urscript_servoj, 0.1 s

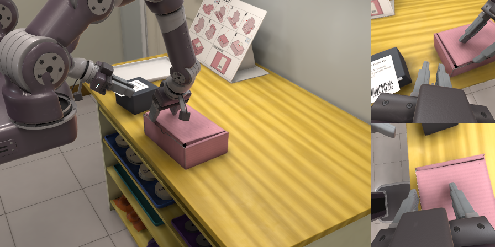R joints -14 52 23 87 -104 -34 32, 450 31 97, -1 55 -83, 100 1 0, 63. L joints 9 35 58 113 -22 -81 -24, 402 157 136, 81 -26 -53, -40 -90 -18, 17. Torso joints 785. Base. Camera -101 -976 737, 46 73 -51, 85 -53 -1
servoj([-0.2412, 0.9131, 0.3986, 1.5253, -1.8109, -0.5882, 0.5558]) # right
rq_move(85) # right
servoj([0.1526, 0.6155, 1.0072, 1.9684, -0.3898, -1.4211, -0.4138]) # left
rq_move(209) # left
set_torso([0.785])
set_base([0.000, 0.000, 0.0000])

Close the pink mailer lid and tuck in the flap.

servoj([-0.2352, 1.0013, 0.3072, 1.4880, -1.9830, -0.6447, 0.7648]) # right
servoj([0.1534, 0.6156, 1.0074, 1.9683, -0.3909, -1.4213, -0.4138]) # left
set_base([0.000, 0.000, 0.0002])
